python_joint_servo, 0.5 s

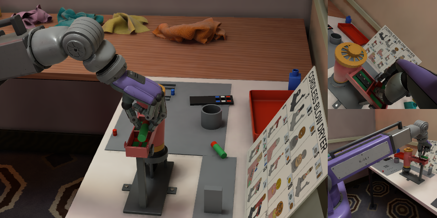R joints 0 108 90 12 -73 -19, 694 49 205, 0 -1 -100, 94 33 0, 12, tips 16 32 122, 23 60 122, 5 58 122, -8 29 64, -17 31 57. Torso joints 498. Base. Camera 1076 -865 795, -31 82 -49, 94 33 -4
arm.servo_j([0.002, 1.878, 0.090, 0.203, -1.268, -0.339])
arm.gripper.move(0.012)
arm.move_thumb(0.016, 0.032, 0.122)
arm.move_index(0.023, 0.060, 0.122)
arm.move_middle(0.005, 0.058, 0.122)
arm.move_ring(-0.008, 0.029, 0.064)
arm.move_little(-0.017, 0.031, 0.057)
torso.move(0.498)
base.move(0.000, 0.000, 0.000)

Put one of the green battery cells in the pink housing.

arm.servo_j([-0.037, 1.867, 0.078, 0.077, -1.225, -0.190])
arm.gripper.move(0.000)
arm.move_thumb(0.018, 0.052, 0.114)
arm.move_index(0.022, 0.052, 0.120)
arm.move_middle(0.006, 0.047, 0.117)
arm.move_little(-0.016, 0.031, 0.057)
